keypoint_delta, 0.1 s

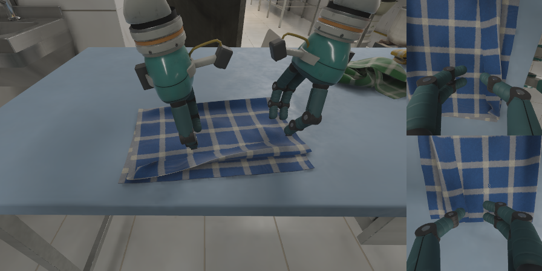R 152 217 304, -20 98 1, -13 -3 99, 30, tips 0 -24 145, 12 23 147, -12 23 146. L -20 218 261, 19 98 5, 13 3 -99, 21, tips 0 18 144, 12 -20 145, -12 -20 146. Base. Head 0 40. Camera 1054, 0 64 76, 100 0 0

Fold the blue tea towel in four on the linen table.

R499500500501500495499500504t500500500i500500500m500500500 L499501499502499493500499509t500506501i500497501m500497501 B500500500
